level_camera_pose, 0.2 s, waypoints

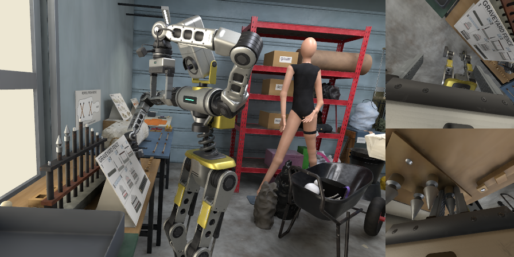R -288 517 1370, 30 94 -15, 46 -1 89, 20. L -113 35 857, 0 100 0, -55 0 84, 110. Base. Camera 541, 1 17 99, 100 -7 0
R428629593530594485546499589020 L472509464500600500445500584110 B500500500

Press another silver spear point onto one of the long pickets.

R428628593530594485546499589000
